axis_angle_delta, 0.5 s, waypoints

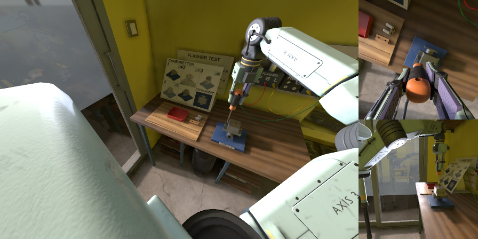R 718 182 1049, 2 1 -100, 64 -77 0, 31. Base. Camera 215 56 1353, 53 50 -69, 69 -73 0

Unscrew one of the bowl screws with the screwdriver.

position: -0.4 0.1 -0.5; rotation: 0.00 0.00 1.00 66.4; gripper: 2.2
base: 0.0 0.0 0.0
